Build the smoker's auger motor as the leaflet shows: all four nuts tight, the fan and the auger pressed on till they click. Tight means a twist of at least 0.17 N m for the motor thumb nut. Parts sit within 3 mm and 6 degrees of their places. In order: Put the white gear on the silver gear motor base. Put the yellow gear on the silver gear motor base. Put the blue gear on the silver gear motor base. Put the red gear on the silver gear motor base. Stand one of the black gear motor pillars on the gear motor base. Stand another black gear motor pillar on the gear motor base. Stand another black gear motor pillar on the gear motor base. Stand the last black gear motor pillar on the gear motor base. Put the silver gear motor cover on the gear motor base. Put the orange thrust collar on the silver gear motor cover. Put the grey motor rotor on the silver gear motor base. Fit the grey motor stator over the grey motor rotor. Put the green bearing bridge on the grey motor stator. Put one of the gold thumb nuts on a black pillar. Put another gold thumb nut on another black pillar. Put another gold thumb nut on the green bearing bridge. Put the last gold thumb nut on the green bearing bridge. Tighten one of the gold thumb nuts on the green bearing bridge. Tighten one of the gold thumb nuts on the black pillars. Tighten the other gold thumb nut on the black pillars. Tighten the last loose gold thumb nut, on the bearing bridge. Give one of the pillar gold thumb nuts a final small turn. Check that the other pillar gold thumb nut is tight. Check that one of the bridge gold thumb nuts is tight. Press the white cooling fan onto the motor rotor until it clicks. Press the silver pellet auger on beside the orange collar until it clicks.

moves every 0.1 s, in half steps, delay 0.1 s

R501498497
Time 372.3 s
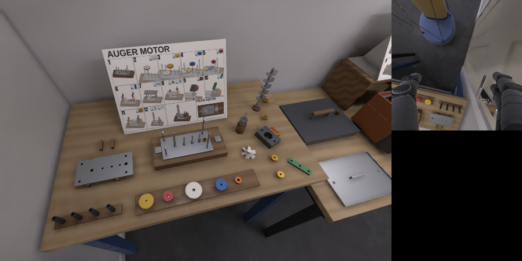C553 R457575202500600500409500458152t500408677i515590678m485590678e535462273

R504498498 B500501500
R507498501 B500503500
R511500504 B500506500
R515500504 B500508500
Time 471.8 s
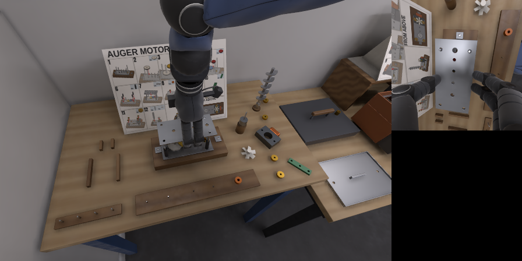C553 R496612337498599512524512404067t500454676i515543678m485543677e599488311

R498508496
R498508496
R498508496
R498508496
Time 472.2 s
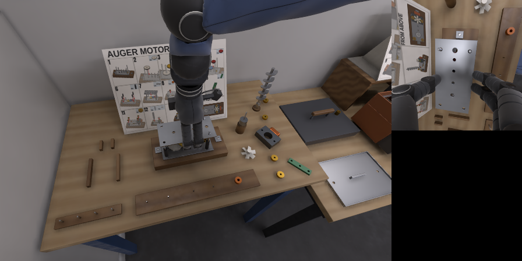C553 R496615337498599512524512404067t500454676i515543678m485543677e598490311

R500506496
R501508497
R499508498e496508502
R499508498e494506501
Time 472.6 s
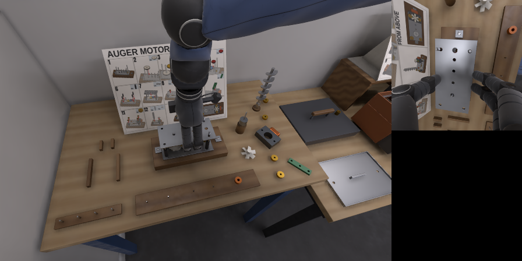C553 R496617337498599512524512404067t500454676i515543678m485543677e598491312

R498506496
R498508496
R498506496
R499506498
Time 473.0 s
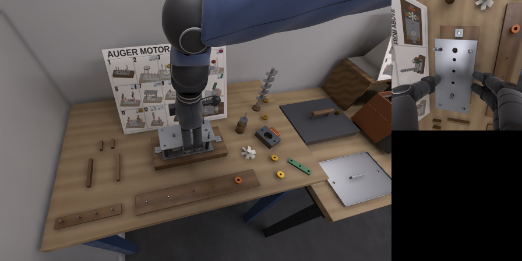C553 R496620337498599512524512404067t500454676i515543678m485543677e597492312

R498506496
R498508496
R498508496
R500508496
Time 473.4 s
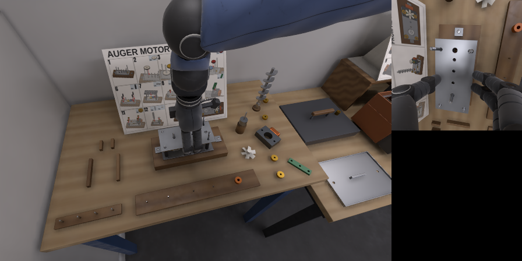C553 R496622337498599512524512404067t500454676i515543678m485543677e597494312

R500504496
R499496498
R499496498
hold
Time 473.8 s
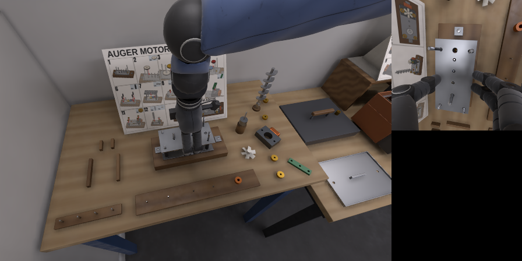C553 R496623337498599512524512404067t500454676i515543678m485543677e597494312

hold
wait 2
Rt500522495i500486498m500485498
Rt500517498i500489500m500490500
Rt500500505i500506505m500506505
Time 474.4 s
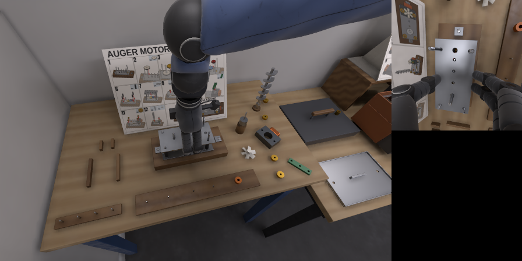C553 R496623337498599512524512404067t500454676i515543678m485543678e597494312

Rt500474505i500526504m500529504
Rt500458501i500536501m500538501
Rt500460497i500538496m500539496
R499502498
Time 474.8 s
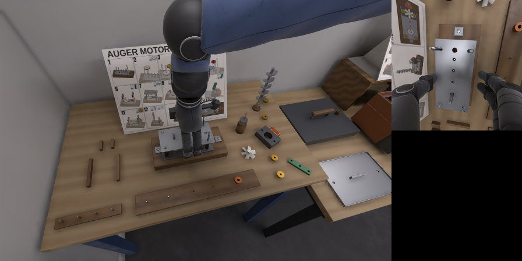C553 R496623337498599512524512404111t500433682i515565683m485567683e597494312

Rt500490497i500513497m500511497
hold
Rt500496499
Rt500501500i500498500m500498500
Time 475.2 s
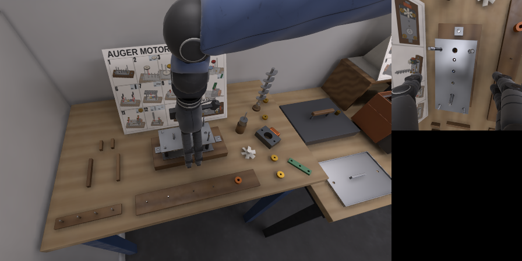C553 R496624337498599512524512404152t500409677i515590678m485590678e597494312

R503486492t500511500i500489500m500489500
R509470487t500512500i500488500m500489500
R531452473498500501500t500510499i500490499m500490499
R558440458496500500500t500507499i500490499m500490499
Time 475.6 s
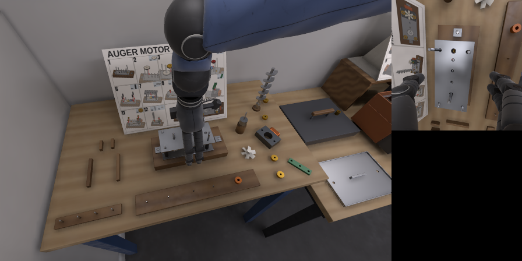C553 R497621336498599512524512404141t500417678i515581679m485581679e598493312

R582442448495500498500t500506499i500489499m500489499
R592452445494500496500t500506500i500488500m500488500e586472492
R595478444492500497500t500507500i500488500m500487500e586486492
R594504442492502497500t500508500i500487500m500487500e587504493
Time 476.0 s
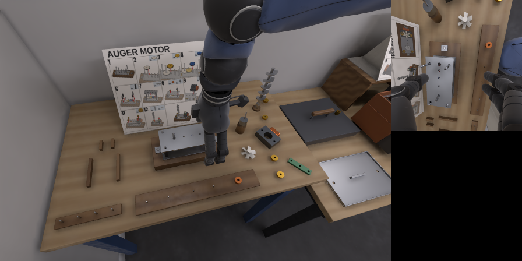C553 R513610326498600509524509403120t500426677i515568678m485568678e616486311

R585540446490500498500t500508500i500488500m500487500e574528499
R573568454489500496500t500508500i500488500m500487500
R559588465t500509500i500488497m500487496
R545594473495500498500t500509500i500488492m500488491
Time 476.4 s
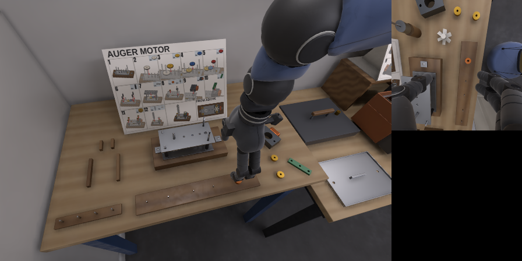C553 R531617314499600503524503403095t500435677i515553678m485553678e632490310

R530576480495500498500t500510500i500487487m500487484
R518550487t500510500i500488485m500488486e509532505
R507522492t500510498i500489490m500489491e505516502
R502506495t500512491i500490495m500490497e504506500
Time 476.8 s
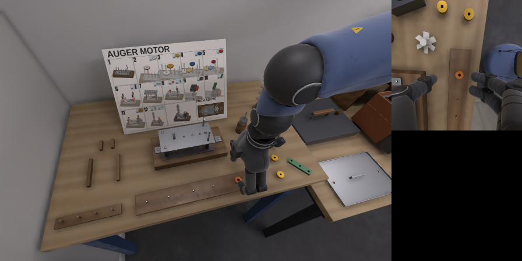C553 R539634310501600500524500403066t500447677i515536665m485535663e635500311

Rt500512486i500491499m500494500
Rt500512485i500494500m500495500
Rt500510490i500495500m500496500
Rt500508495
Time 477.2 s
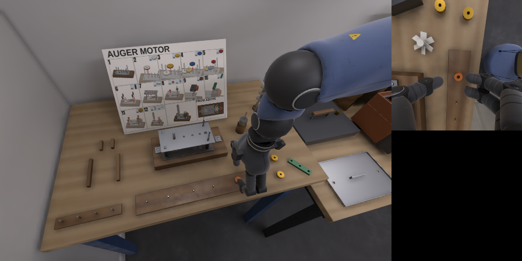C553 R539635310500600500524500403041t500462664i515525660m485526660e635500311

Rt500507499
Rt500506500
Rt500506500
R498506496t500504499i500498499m500498499
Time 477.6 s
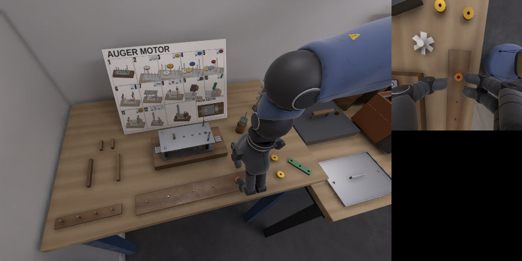C553 R539635310500600500524500403028t500472659i515523660m485523660e635500311

R497522497t500500499i500499499m500499499
R497536497t500501500i500501500m500499500
R497540497i500501500m500501500
R498536496
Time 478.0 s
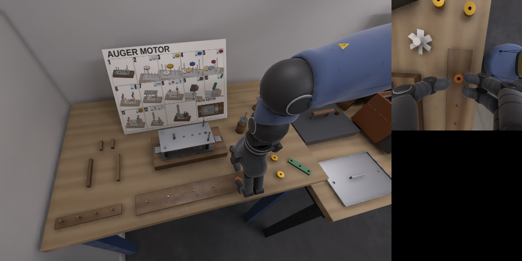C553 R539640310501600500524500403025t500475658i515522660m485522660e634503312

R498520496
R498508496
hold
hold
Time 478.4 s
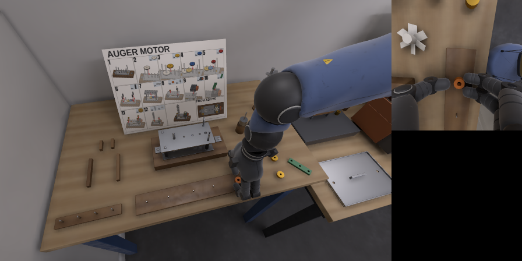C553 R539645310501600500524500403024t500476659i515523660m485523660e633507313

hold
Rt500505500i500495500m500495500
hold
Rt500505500
Rt500503500i500495500m500495500
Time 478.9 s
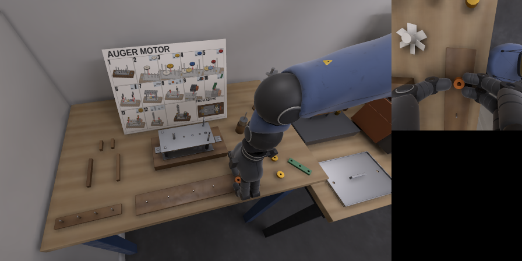C553 R539645310501600500524500403018t500479659i515519660m485520660e633507313

Rt500503500i500495500m500495500
Rt500498500
Rt500500499i500500499m500500499
Rt500503498i500499499m500499499
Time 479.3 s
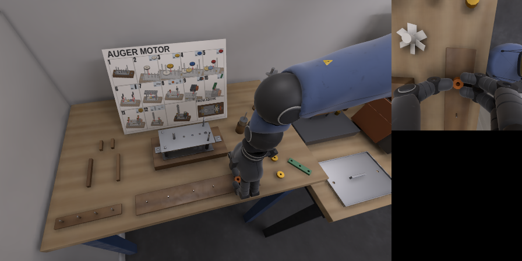C553 R539645310501600500524500403012t500481659i515515660m485516660e633507313

Rt500506496i500498498m500498498
Rt500506497i500497498
R499496498i500495498m500496498
R499494498t500503499m500497499
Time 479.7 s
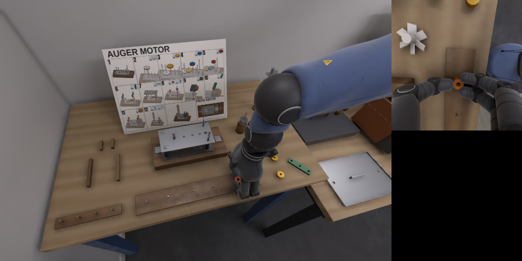C553 R539645310501600500524500403010t500483657i515516659m485515659e633507313

R498484496t500502500i500497499m500498500
R496470495i500497499
R482448499500498500500e492470497
R458422508500496500500t500504499i500496499m500497499e472454497
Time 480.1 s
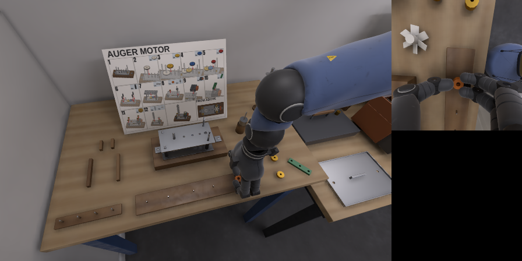C553 R538642310500600500524500403010t500482658i515515660m485515660e633506313

R434410519500494500500e457446497
R419416530500492500500
R408426539500490500500
R402436546499490498500
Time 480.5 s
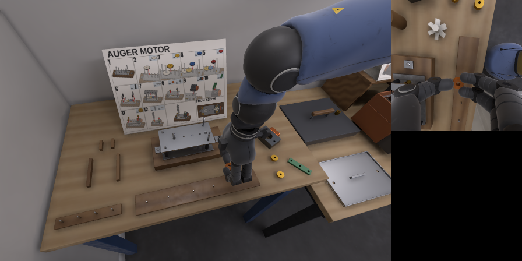C553 R526626314500600500528500404010t500483658i515515660m485515660e624495312

R400450552502490499500
R398460555502490499500e404482495
R398472555500490500500t500504498i500495497m500496498e398490493
R398486555501492502500i500496498m500497499e396504492
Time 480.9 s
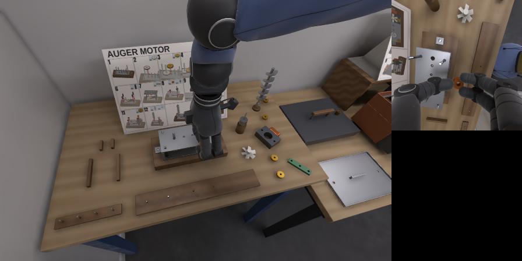C553 R505615326501600499535499406010t500483658i515515660m485515660e605489312

R414504548503494501500i500495497
R442516533503496501500m500496499
R471518518t500505497m500496498
R492510506
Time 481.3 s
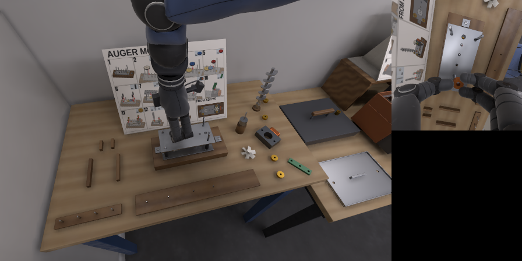C553 R486615337501600499540499408010t500483658i515515660m485515660e585491310

R499500498t500505498
R500496496503500501500t500503499i500495498m500497499
hold
R498500496
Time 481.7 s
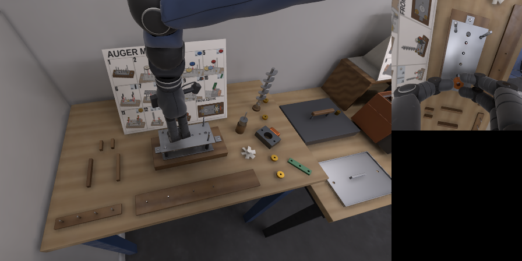C553 R485616338500600500540500408009t500483658i515515660m485515660e584492310

R498504495
R498506495
R498506496
R498508496
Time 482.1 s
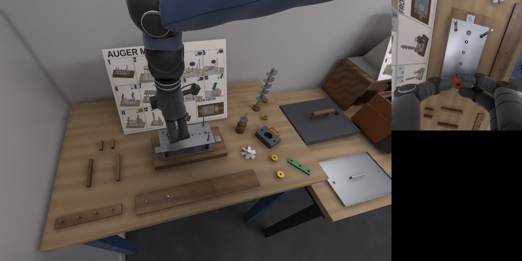C553 R485617337500600500540500408010t500483659i515515660m485515660e584492310

R498510496
R498510496
R499510498
R499510498
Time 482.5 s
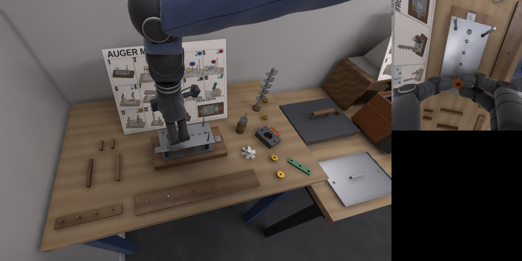C553 R485620337500600500540500408010t500483659i515515660m485515660e584494311

R498508496
R498508496
R499508498
R499508498
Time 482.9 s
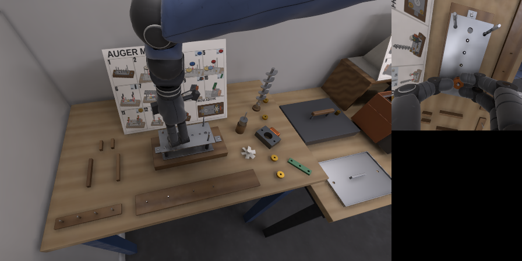C553 R485622337500600500540500408010t500483659i515515660m485515660e583496311

R499508498
R499508498
R499508498
R498510496
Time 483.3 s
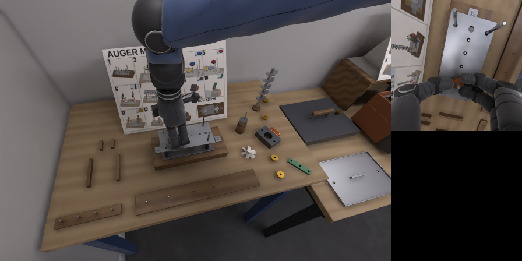C553 R485625337500600500540500408010t500483659i515515660m485515660e583497311

R498508496
Rt500504498i500495497m500496498
R499498498t500505498i500494497m500495498
hold
hold
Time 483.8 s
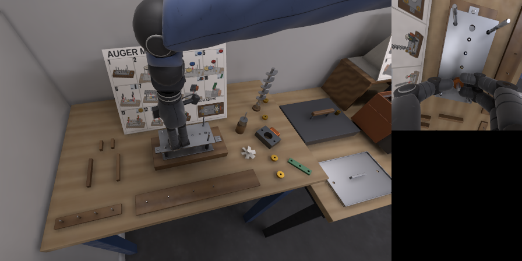C553 R485626337500600500540500408010t500483658i515515660m485515660e583498311

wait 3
Rt500503499i500496499m500497499
Rt500501500i500499500m500499500
Rt500499500i500501500m500501500
R498498496t500497500i500503500m500503500
Rt500496500i500504500m500504500
Rt500493500i500507500m500508500
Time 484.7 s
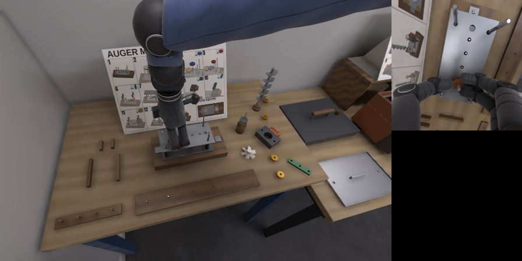C553 R485626337500600500540500408012t500481659i515516660m485516660e583498311

Rt500491501i500512500m500512500
Rt500493500i500509500m500509500
Rt500496501i500505500m500505500
Rt500498501m500501500
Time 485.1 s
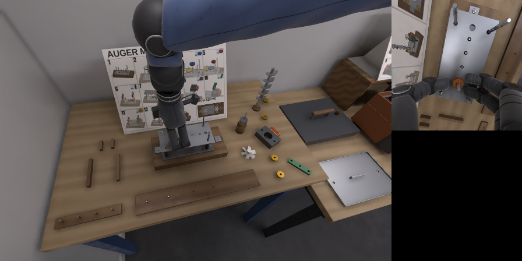C553 R485626337500600500540500408031t500473659i515527660m485526660e583498311

Rt500499500
Rt500500499
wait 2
R499490498
R499472498
R512454501500494500500
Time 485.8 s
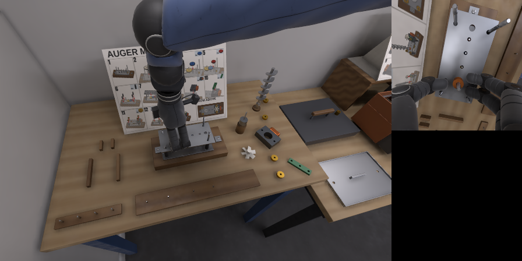C553 R485626337500600500540500408034t500471658i515528660m485528660e583498311

R542442514500480500500
R571442527500464500500
R593456535500454500500
R599472539499448498500e569464497
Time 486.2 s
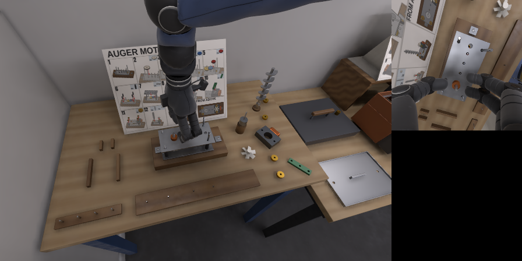C553 R493615341500600500553500415034t500471658i515528660m485528660e592490311

R599482539499442498500e568468495
R595488536500440500500e566472494
R595494536502440499500e572492498
R596498538502440499500e576516503
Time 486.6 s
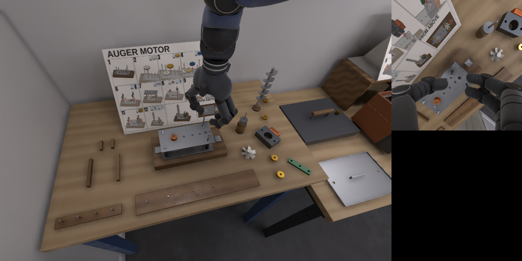C553 R515611349500600500583500444034t500471658i515528660m485528660e609482310

R598508537499442498500e573520502
R596520538499446498500e572534503
R591534536502450499500e563542504
R575548530502460499500e548542505
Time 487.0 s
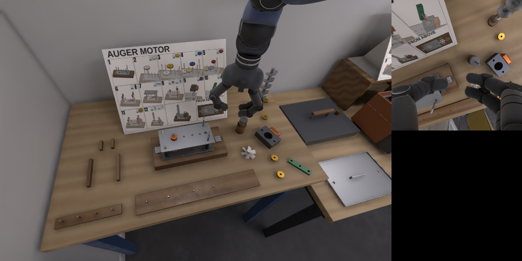C553 R536613358500600500599500485034t500471658i515528660m485528660e626485309

R541544519502474499500e527548507
R519534507502486499500e509546509
R504516500e502528505
Re497514503
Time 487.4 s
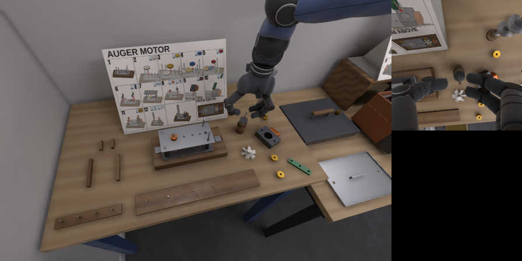C553 R547623362500600500600500507034t500471658i515528660m485528660e634494310

R498496496500500500500
hold
hold
R502514499
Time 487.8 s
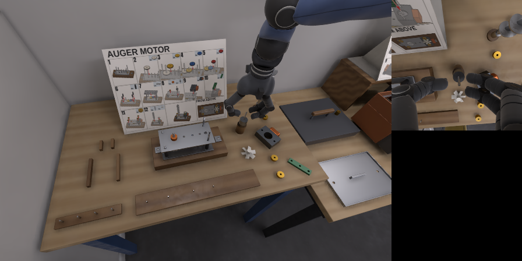C553 R547624362500600500600500507034t500471658i515528660m485528660e634494310

R503532501
R502542499
R501538497
R501524497
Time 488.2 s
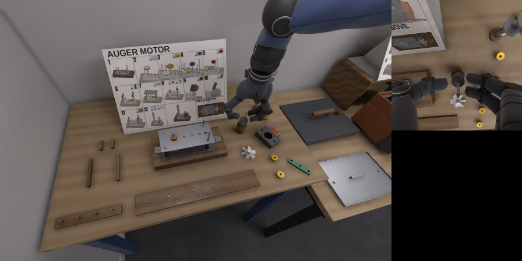C553 R548630363500600500600500507034t500471658i515528660m485528660e634498311

R499512498
hold
hold
hold
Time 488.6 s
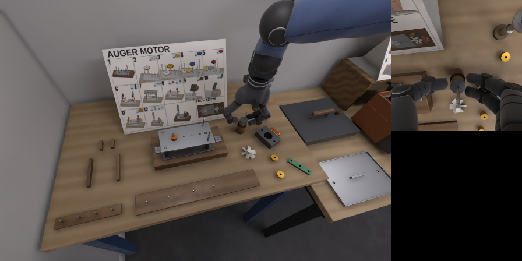C553 R548634363500600500600500507034t500471658i515528660m485528660e633500312

hold
Rt500504500i500496500m500496500
Rt500505500i500495500m500495500
Ri500495500m500495500
Rt500503500i500495500m500495500
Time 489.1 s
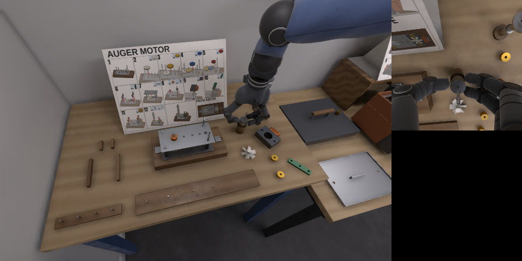C553 R548634363500600500600500507026t500475658i515524660m485524660e633500312

Rt500502500i500495500m500495500
Rt500497500i500495500m500500499
Ri500495500
Ri500495500
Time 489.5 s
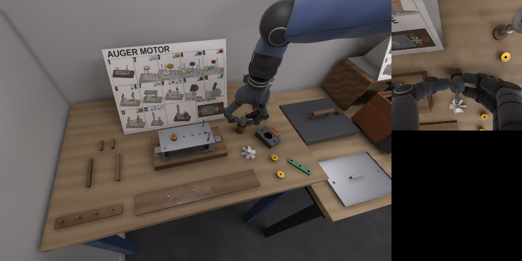C553 R548634363500600500600500507023t500475659i515519660m485522660e633500312

Rt500502499i500499499m500499499
Rt500506498i500498498m500496499
Rt500507498i500498498m500495499
R500494496m500496499
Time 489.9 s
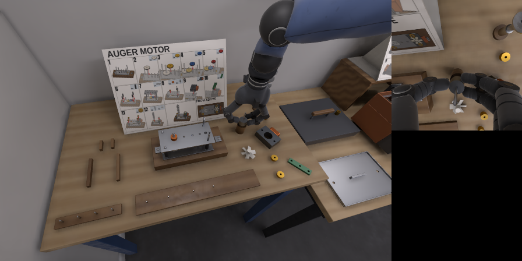C553 R548634363500600500600500507021t500476658i515517660m485522659e633500312

R498490496i500496498m500495498
R498476496t500505498i500495498m500494498
R498458496
R490432493t500506497i500494497m500493497
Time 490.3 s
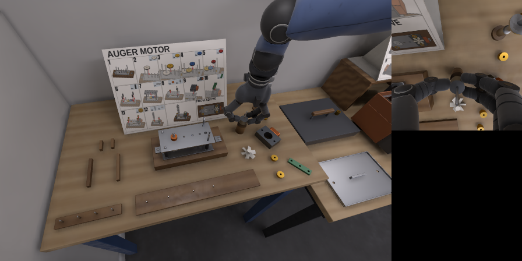C553 R548631363500600500600500507020t500477658i515516660m485521660e634499312

R478412486t500506498
R446414472499500498500t500507497e462458498
R418432460500500496500t500507497i500494498m500491496e431466503
R398454450t500508497e415478506
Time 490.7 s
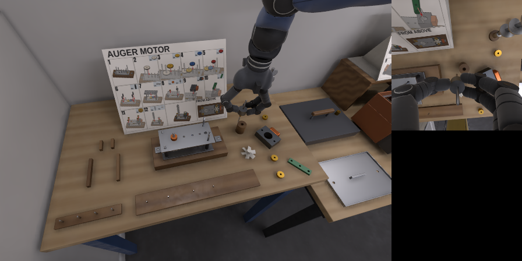C553 R540615359500600501600500507019t500477658i515516659m485521660e632491310

R398470445500500496500e414486504
R402480443i500493497m500490495e416494503
R411488444501500497500t500508497e422500502
R433496454e440506503
